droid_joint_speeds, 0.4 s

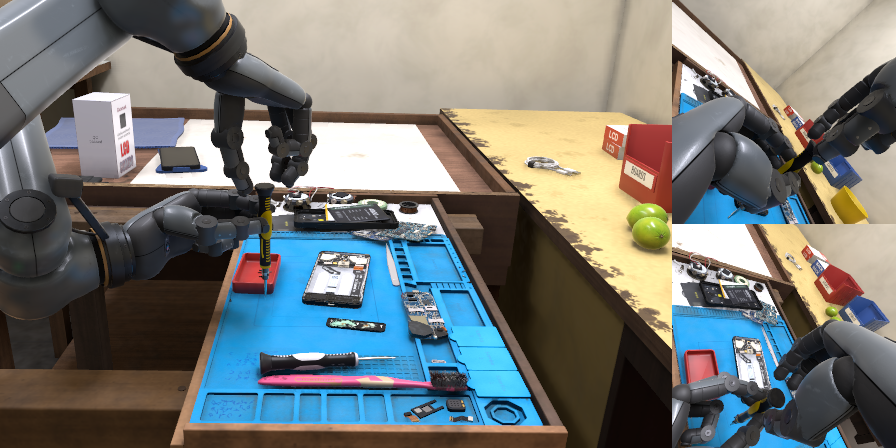R joints 48 54 -36 110 53 -75 34, 639 -150 167, 5 1 -100, 94 34 5, 31, tips 17 23 123, 26 71 125, 6 71 124, -13 40 67. L joints 99 -2 -110 69 -161 93 32, 632 -148 115, 89 -45 -1, -45 -89 -7, 9, tips 18 -36 122, 25 -62 125, 6 -61 123, -14 -42 56. Torso joints 495. Camera 451 -746 353, 39 85 -36, 91 -40 3

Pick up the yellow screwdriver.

[-0.09, -0.02, -0.05, -0.02, -0.09, 0.09, 0.00, 0.68, 0.000, 0.000, 0.000, 0.000, 0.000, 0.000, 0.000, 0.000, 0.000, 0.000, 0.000, 0.000, -0.01, -0.01, 0.00, -0.01, -0.01, 0.00, 0.02, 1.00, 0.000, 0.000, 0.000, 0.000, 0.000, 0.000, 0.000, 0.000, 0.000, 0.000, 0.000, 0.000, 0.000]
